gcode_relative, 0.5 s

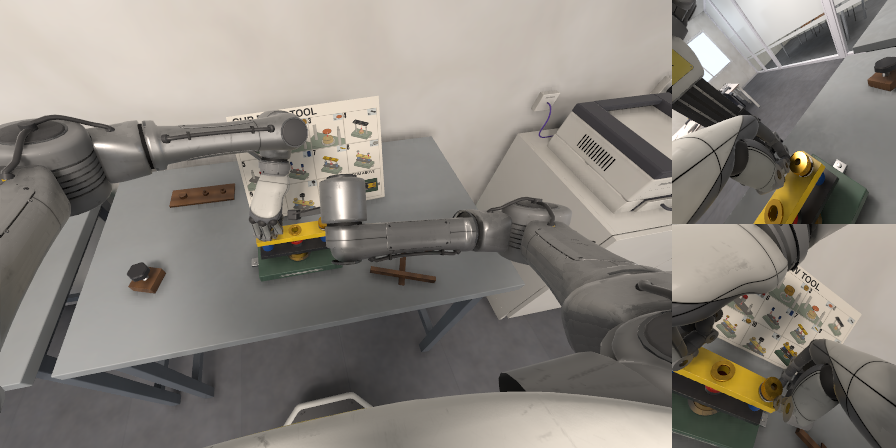R 547 -92 992, 1 1 -100, 99 -16 1, 3, tips 17 41 131, 22 71 136, 6 50 127, -11 46 60. L 545 53 993, -2 -3 -100, 92 -40 0, 0, tips 21 -61 125, 24 -66 134, 6 -46 127, -11 -47 60. Base. Camera 126 -20 1554, 59 -11 -80, -20 -98 0

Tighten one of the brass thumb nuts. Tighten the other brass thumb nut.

T1 G91 G1 X0.3 Y-0.1 Z-0.2 A0.0 B0.0 C0.0 S0.0
T1 M100 (thumb) 2.8 2.7 -0.4
T1 M100 (index) 0.0 -1.0 0.3
T1 M100 (middle) -0.1 -3.2 0.2
T2 G91 G1 X0.3 Y-0.8 Z0.2
T2 M100 (thumb) 2.8 1.9 1.9
T2 M100 (index) 0.4 1.1 0.5
T2 M100 (middle) -0.1 2.7 -0.6
